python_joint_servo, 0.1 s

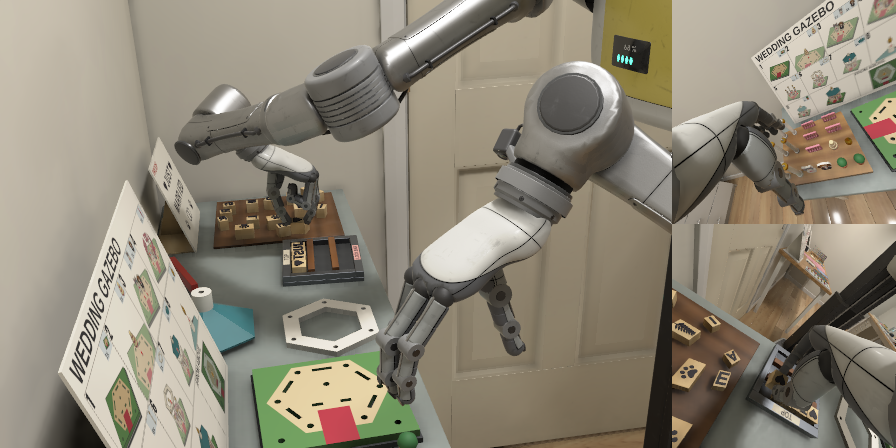R joints 70 3 114 71 -97 -99 135, 434 -500 72, 0 0 -100, -93 36 0, 9, tips 16 33 133, 16 68 135, 7 49 67, -11 47 60. L joints 30 44 -39 135 25 -99 62, 552 200 217, 0 0 -100, -100 0 0, 104, tips 9 10 133, 25 -112 135, 6 -113 135, -11 -113 131. Torso joints 812. Base. Camera 866 688 596, -36 -84 -39, -91 41 -5
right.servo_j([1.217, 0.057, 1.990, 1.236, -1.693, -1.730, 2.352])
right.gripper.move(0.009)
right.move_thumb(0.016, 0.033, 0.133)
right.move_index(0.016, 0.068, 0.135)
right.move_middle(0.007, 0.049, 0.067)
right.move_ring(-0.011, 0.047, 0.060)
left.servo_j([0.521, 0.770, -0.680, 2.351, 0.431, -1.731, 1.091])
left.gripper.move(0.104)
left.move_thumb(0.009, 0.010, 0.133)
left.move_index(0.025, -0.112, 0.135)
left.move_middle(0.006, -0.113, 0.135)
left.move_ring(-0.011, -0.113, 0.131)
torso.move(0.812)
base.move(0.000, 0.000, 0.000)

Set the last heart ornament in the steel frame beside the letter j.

right.servo_j([1.217, 0.063, 2.008, 1.221, -1.701, -1.720, 2.362])
right.gripper.move(0.000)
right.move_thumb(0.016, 0.043, 0.131)
right.move_index(0.018, 0.059, 0.132)
